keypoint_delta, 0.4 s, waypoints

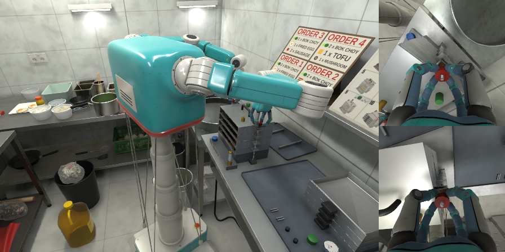R 314 506 852, 0 100 0, -63 1 -78, 27, tips 0 -19 124, 21 0 123, 0 21 123, -21 0 123. L 247 504 1113, -1 100 -1, -21 1 98, 22, tips 0 18 122, 17 0 122, 0 -18 122, -19 0 122. Base. Camera 746, -1 52 86, 100 2 0

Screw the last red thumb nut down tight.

R500500500494500463505500537t500530478i459500466m500459467r542500465 L500500499524500479476500524t500474483i466500474m500536473r536500473 B500500500
